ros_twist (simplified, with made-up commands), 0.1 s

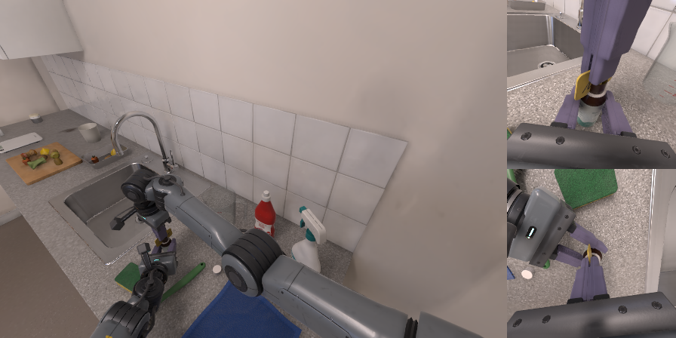R 720 -177 116, 0 0 -100, 99 15 0, 1. L 722 -181 55, 73 -59 -34, -62 -78 0, 34. Base. Camera 219 -64 693, 54 -59 -60, -74 -67 0

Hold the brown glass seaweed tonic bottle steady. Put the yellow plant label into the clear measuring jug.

right_twist: {linear: {x: 0.000, y: 0.000, z: 0.000}, angular: {x: 0.00, y: 0.00, z: 0.00}}
right_gripper: {position: 0.000}
left_twist: {linear: {x: 0.000, y: 0.000, z: 0.000}, angular: {x: 0.00, y: 0.00, z: 0.00}}
left_gripper: {position: 0.000}
cmd_vel: {linear: {x: 0.000, y: 0.000}, angular: {z: 0.00}}
